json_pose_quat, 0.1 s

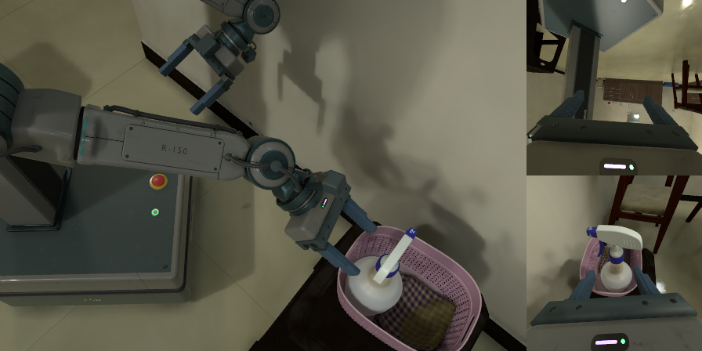R 609 -294 653, 70 -40 -60, -46 -89 5, 70. L 305 50 629, -74 -51 -44, 56 -83 0, 110. Camera 453 -541 1326, 1 49 -87, 100 -2 0
{"right": {"position": [0.609, -0.294, 0.653], "rotation": [0.130, 0.870, -0.201, 0.431], "gripper": 0.070}, "left": {"position": [0.305, 0.050, 0.629], "rotation": [0.155, 0.810, 0.251, -0.507], "gripper": 0.110}}

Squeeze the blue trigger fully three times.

{"right": {"position": [0.579, -0.277, 0.688], "rotation": [0.130, 0.869, -0.200, 0.433], "gripper": 0.110}, "left": {"position": [0.306, 0.050, 0.629]}}
